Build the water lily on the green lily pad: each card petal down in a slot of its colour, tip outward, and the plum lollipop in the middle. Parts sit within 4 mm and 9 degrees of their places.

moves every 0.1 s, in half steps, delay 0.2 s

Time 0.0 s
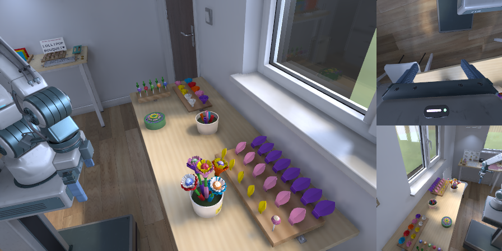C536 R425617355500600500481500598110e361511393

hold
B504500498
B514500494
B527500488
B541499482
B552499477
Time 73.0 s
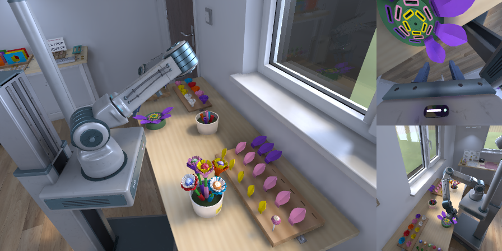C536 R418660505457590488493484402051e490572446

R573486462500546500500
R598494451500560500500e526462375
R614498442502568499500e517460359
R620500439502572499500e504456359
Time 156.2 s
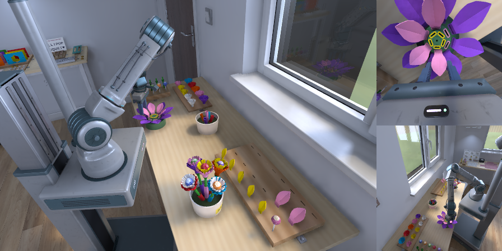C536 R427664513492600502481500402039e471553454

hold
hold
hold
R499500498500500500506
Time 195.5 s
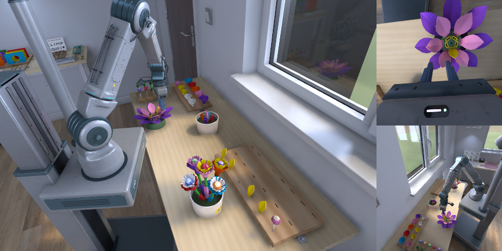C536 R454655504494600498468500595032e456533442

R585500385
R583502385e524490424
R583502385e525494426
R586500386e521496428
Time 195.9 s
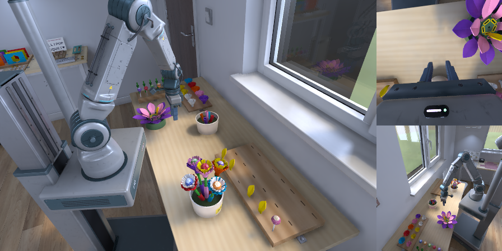C536 R474655478494600499468499595032e460528427

R585500385
R585502385
R586502386
R586500386
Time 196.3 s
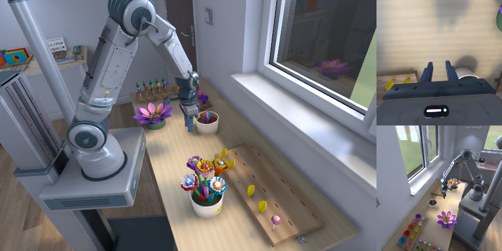C536 R492656455494600499468499595032e465527411

R586500386499498498500
R583502385
R584502387
R586502386e526528434
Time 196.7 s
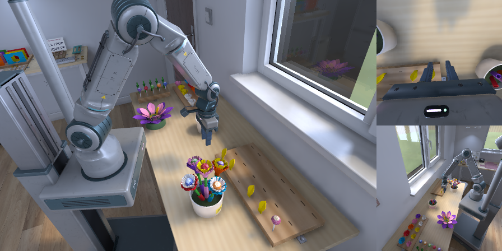C536 R507656434494600499468499595032e469529398

R586502386e528534433
R586502386
R581506391
R574512400
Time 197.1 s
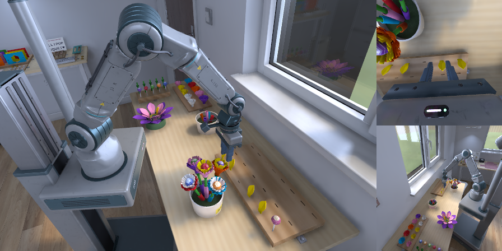C536 R527656407495600499467500594032e474535384

R557522421
R539526444
R520528472
R508524488
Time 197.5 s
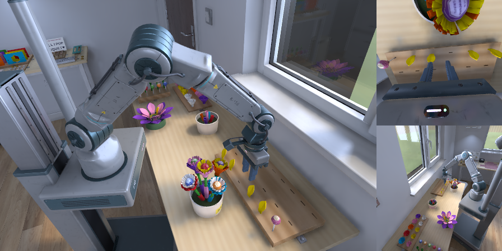C536 R543659387494600499467500594032e480543374

R501518497
R500512500
R500508500
R500504500
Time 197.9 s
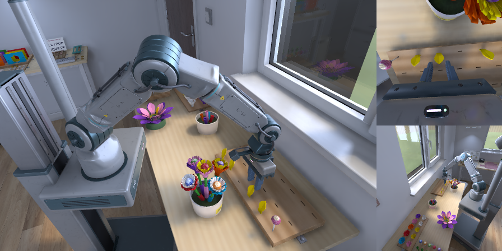C536 R545664383495600498467500594032e482548371

hold
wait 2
R500502500500498500500
R500506500
R497516499
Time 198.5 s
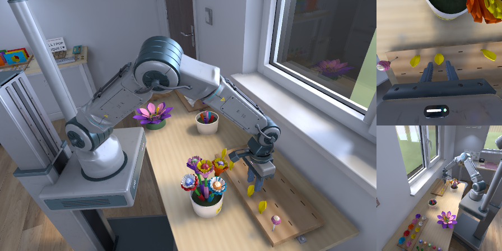C536 R545665383495600498467500594032e483548372

R497522499
R497524499501500502500
R498520501
R500514500
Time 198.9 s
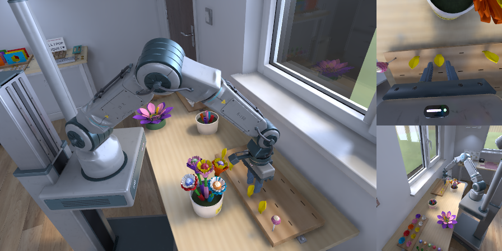C536 R545668383495600498466500594032e484549371

R500506500
R500502500
hold
hold
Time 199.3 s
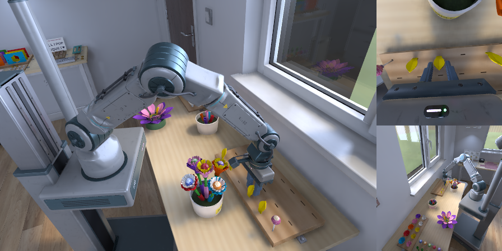C536 R545671383494600498466499594032e485551371

R500500500500500500495
hold
hold
hold
hold
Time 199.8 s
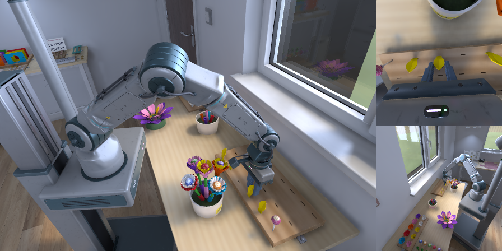C536 R545671383494600498466500594028e485551371

hold
R500496500
R500486500
R500464500
R499440503
R491418510500498500500
R480410524500494500500e455446511
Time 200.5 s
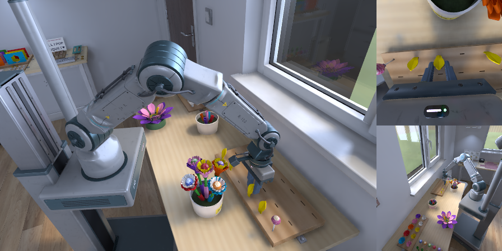C536 R545668383494600498466499594027e484550371

R460422552500486500500e450442522
R440444578498478501500e452444534
R424470601498474501500
R416488613500472500500
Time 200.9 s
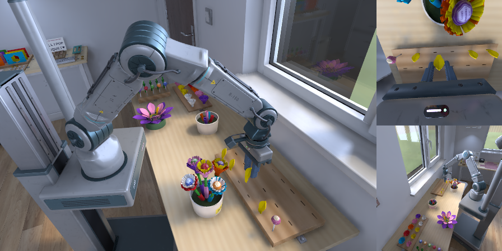C536 R541651388495600498462500592027e475539374

R413498616500470500500
R411500617500470500500
R411500617501470502500
R411498617503470501500
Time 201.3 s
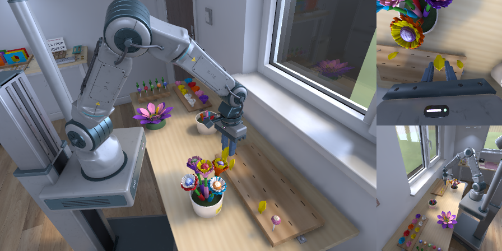C536 R524647410496600496444501583027e467529384

R413500616503470501500
R411500617500470500500e488490549
R411500617500470500500
R412500614500470500500
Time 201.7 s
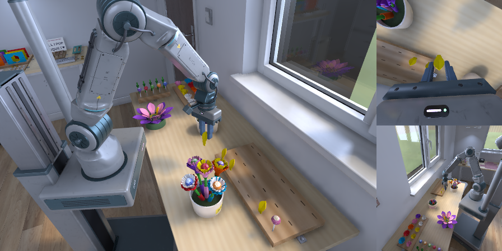C536 R505647434497600496427501569027e462525396

R412500614501468502500
R413500616501468502500
R414500618503470501500
R412500619502470499500
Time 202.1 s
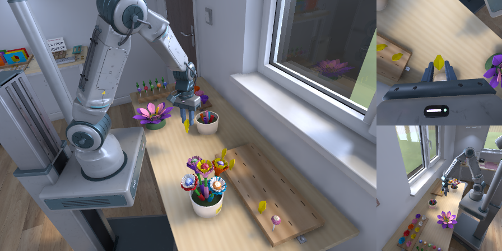C536 R487647458498600494414501551027e461524408

R411500617502470499500
R413500616500470500500
R413500616501470502500e506534580
R413500616500470500500e504540583
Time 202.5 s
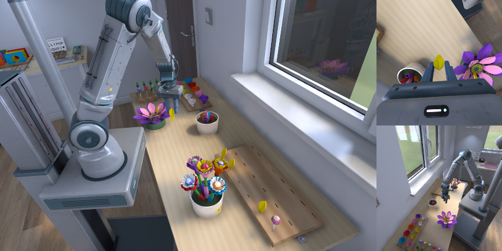C536 R471647480499600495406501533027e461527423

R415506611502472499500
R423514603502474499500
R439526581503478501500
R457536558501484502500
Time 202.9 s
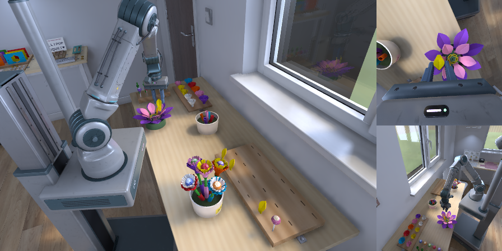C536 R452647504500600494401501513027e461535440

R478540529
R491538510502496499500
R499528503
R500520500
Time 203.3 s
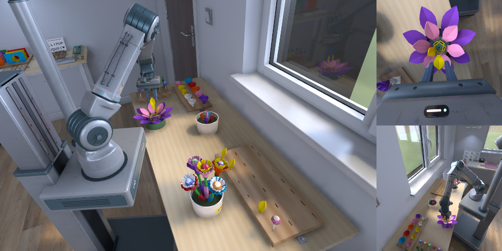C536 R440654520500600494400500498027e460543454

R502512499
R501506497
hold
hold
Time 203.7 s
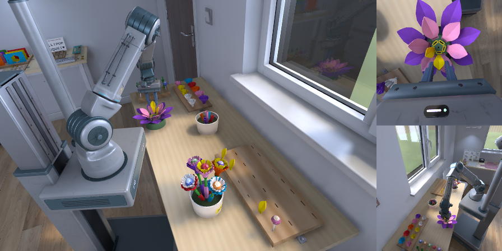C536 R440659520501600495400501498027e461546456

R500500500
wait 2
R500500500498502501500
R499500498
R498502496498502501500
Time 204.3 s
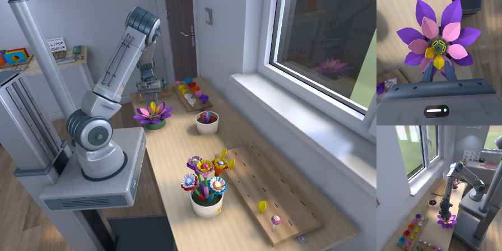C536 R440659520501600495400501498027e461546456

R500502496498502501500
R500504496
R501506497
R499508498
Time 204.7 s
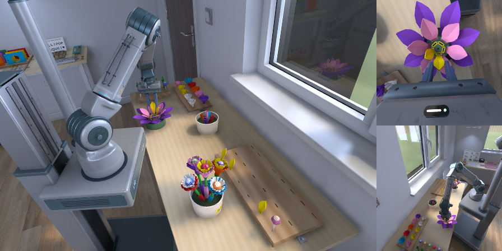C536 R440659519500600494400500499027e461546456

R499508498
R499508498
R499510498
R500512500
